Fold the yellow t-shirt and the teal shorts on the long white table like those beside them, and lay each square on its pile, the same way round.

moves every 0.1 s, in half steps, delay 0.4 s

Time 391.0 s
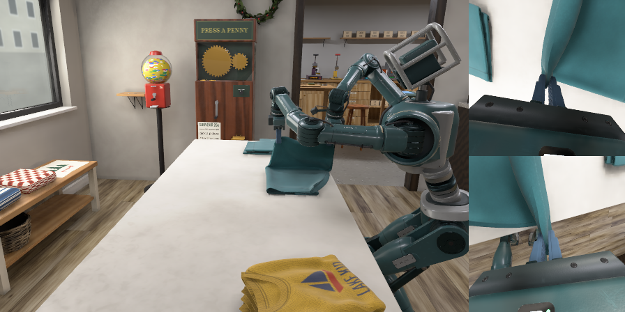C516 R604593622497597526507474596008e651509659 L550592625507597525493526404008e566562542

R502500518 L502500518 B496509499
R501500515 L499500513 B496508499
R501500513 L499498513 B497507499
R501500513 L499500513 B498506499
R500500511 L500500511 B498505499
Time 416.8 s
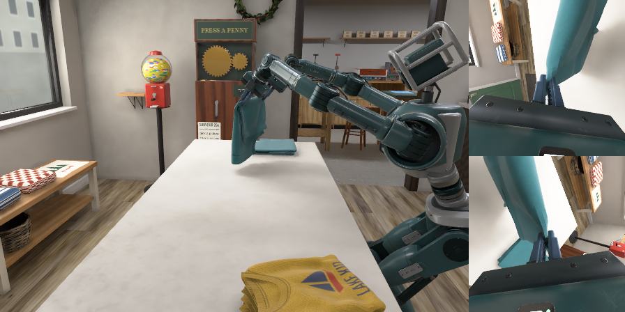C516 R534551672443579524430439537007e636532654 L508551623448579533570562463006e576534546

hold
hold
hold
hold
hold
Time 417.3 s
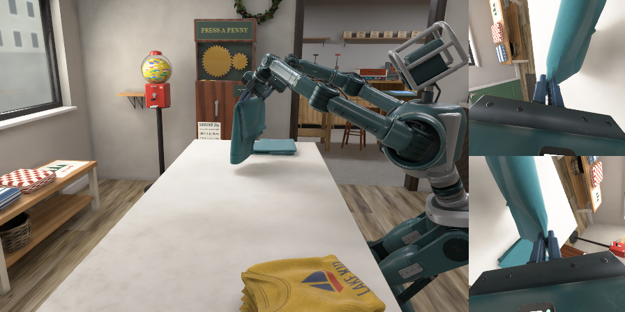C516 R534551671443579524430439537007e636532654 L508550623448579533570562463006e576534546

hold
hold
hold
hold
hold
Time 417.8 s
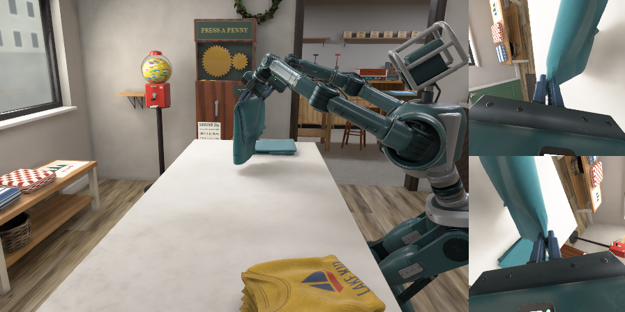C516 R534551671443579524430439537007e636532654 L508550622448579533570562463006e576534546

hold
hold
hold
hold
hold
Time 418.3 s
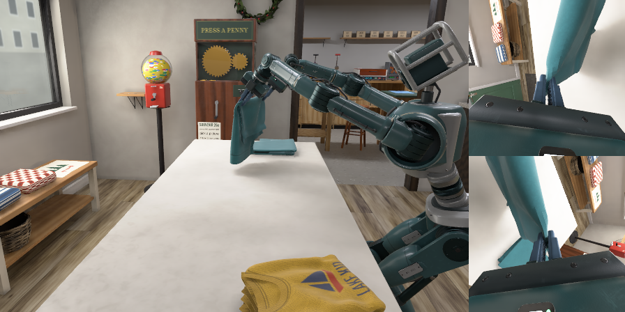C516 R534551672443579524430439537007e636532654 L508550623448579533570562463006e576534546

hold
hold
hold
hold
hold
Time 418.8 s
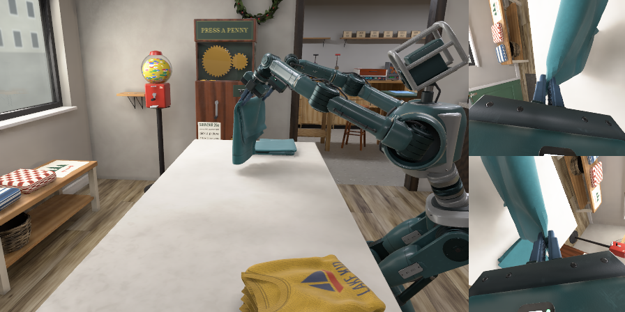C516 R534551671443579524430439537007e636532654 L508550623448579533570562463006e576534546

hold
B501498501
B501495502
B502492502
B503490503
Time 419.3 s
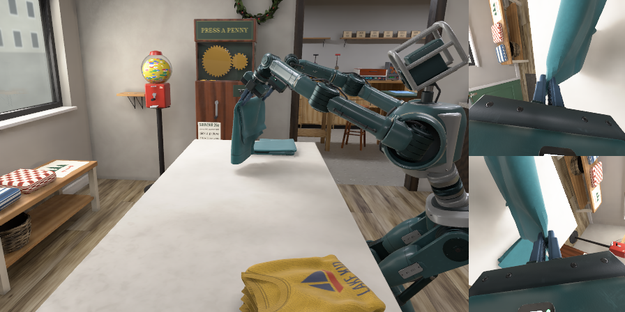C516 R534551671443579524430439537007e636532654 L508550623448579533570562463006e576534546

B504487505
B505485506
B506482506
B507479507
B507477508
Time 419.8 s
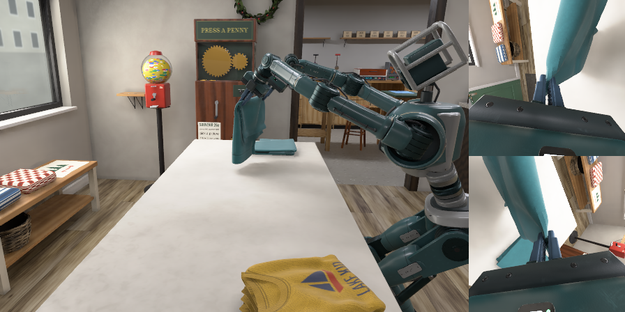C516 R534551673443579524430439536007e636532657 L508550624448579533570562463006e577534548

B508475509
B509473510
B510471511
B510469511
B510467512
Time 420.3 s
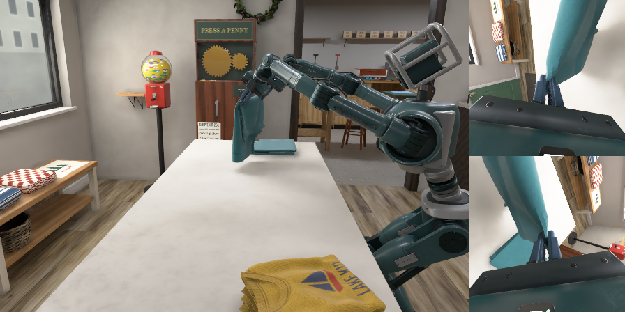C516 R533551681443579522429439535007e635532666 L508550631447579532571562465006e579534556

L500498500 B511465512
B512464513
B512463513
B512462513
B512462514
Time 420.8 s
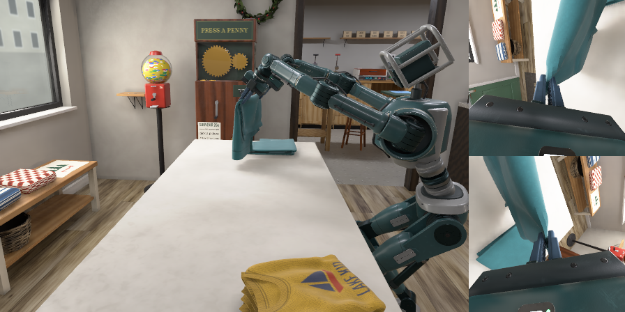C516 R531551690442579520428439532007e634532681 L509550639446579530572562468006e582534569

B513461514
B513461514
B513461514
B513461514
B513461514
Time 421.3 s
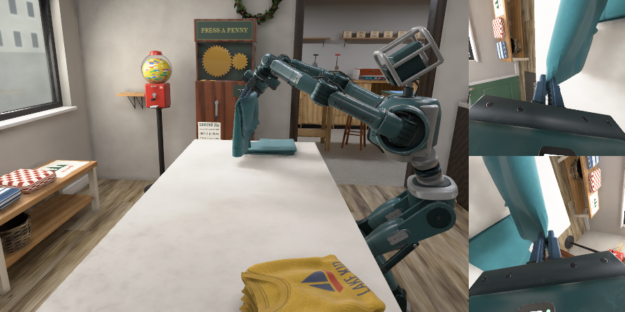C516 R528551705441579517426439528007e631532700 L508550653444579527574562472006e586534586

B512461514
B512462514
B512463513
B512464513
B511465512
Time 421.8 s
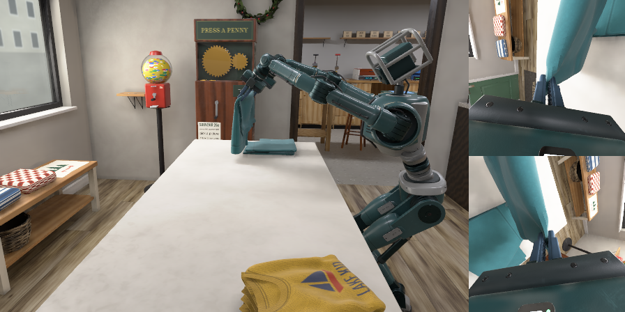C516 R524551719440579513425439524007e627532719 L507550666443579524575562476006e588534603

B511466512
B510468511
B510470511
B509472510
B508473509
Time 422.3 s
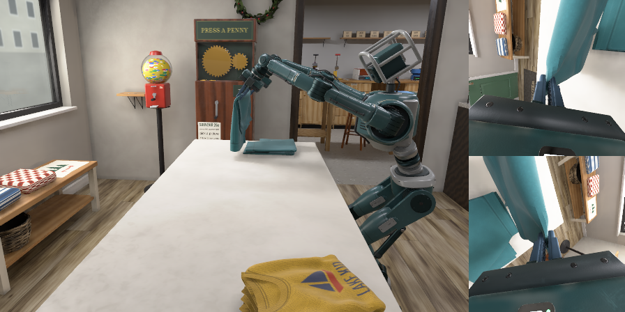C516 R520551732439579510424439520007e623532737 L506550678442579521576562480006e590534619

B508476509
B507478508
B506481507
B505483506
B505486505
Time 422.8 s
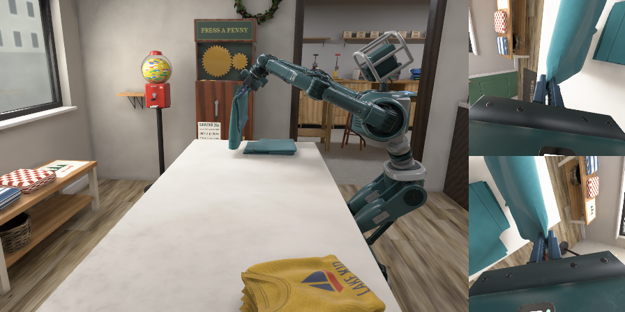C516 R516551742439579508423439517007e619532752 L504550688441579518577562483006e590534632

B504488504
B503491503
B502494502
hold
hold
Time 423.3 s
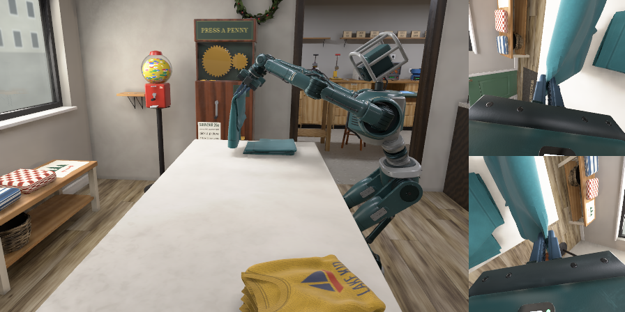C516 R513551748439579506423439515007e616532761 L503550694441579517577562485006e590534640

B500499501
B500498501
B501497501
B501496501
B501495501
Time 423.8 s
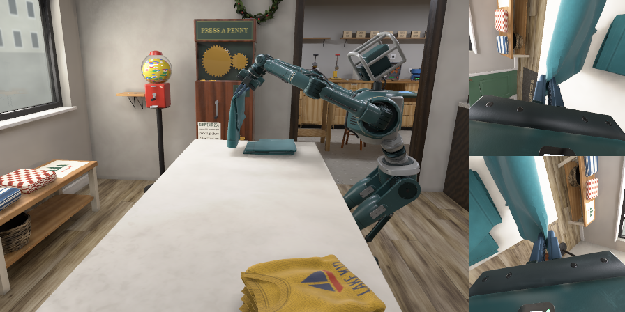C516 R512551750439579506422439515007e615532763 L502550696441579516577562485006e590534643

B502495502
B502494502
B502493502
B502493503
B503493503
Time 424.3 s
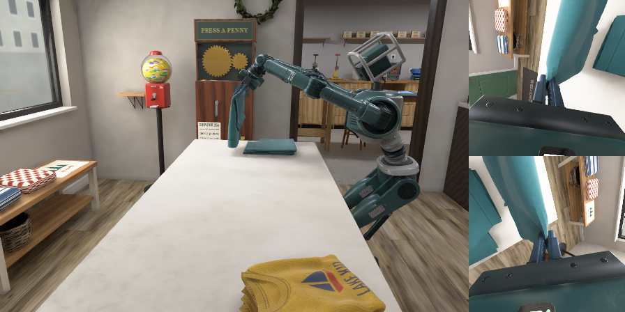C516 R512551751439579506422439514007e615532765 L502550697440579516577562486006e590534644

B503492503
B503491503
B503490503
B503490503
B503490504
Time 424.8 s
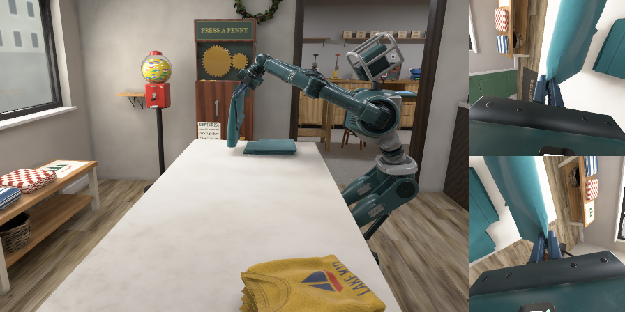C516 R511551753439579505422439513007e614532768 L502550699440579516578562486006e590534647

B503490504
B503490504
B503490504
B503490504
B503490503
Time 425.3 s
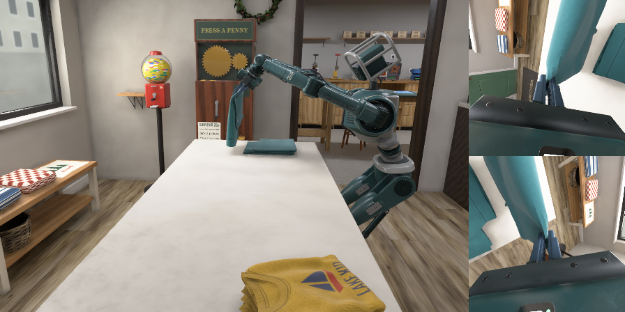C516 R510551757439579504422439513007e612532772 L501550702440579515578562487006e590534651

B503490503
B503490503
B503491503
B503491503
B503492503
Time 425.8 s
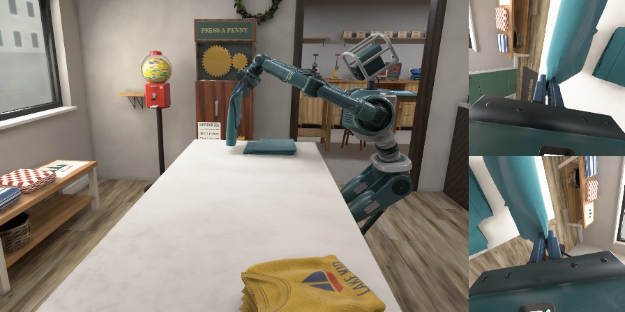C516 R508551760439579504422439511007e610532777 L500550705440579514578562488006e590534656

B503492503
B502493503
B502494503
B502494502
B501495501
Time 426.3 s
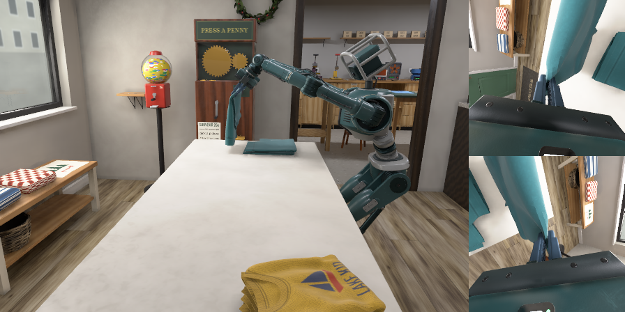C516 R507551763439579503422439511007e608532781 L499550708440579513578562489006e590534660

B501496501
B501497501
B501497501
hold
hold
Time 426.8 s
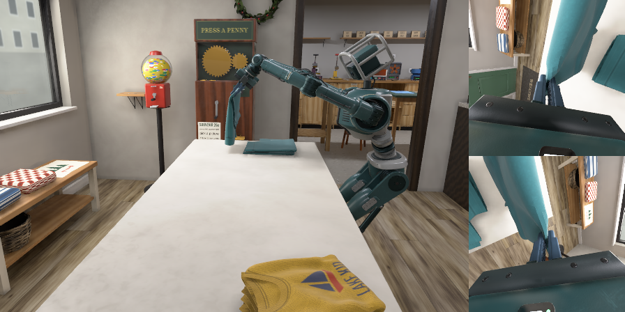C516 R505551765439579502422439510007e607532784 L499550710440579513578562490006e590534663

hold
hold
hold
hold
hold
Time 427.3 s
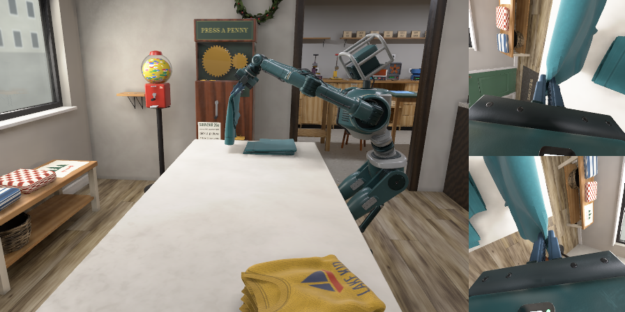C516 R505551766438579502422439510007e607532785 L499550711440579513578562490006e590534664

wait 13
R496510499501498503500 L499510497501498503500
R491522496500498504500 L498522495
R491530496500498504500 L496530494500498504500
R493532495500496504500 L498532495500496506500
R498532495500496504500 L500534496502496505500
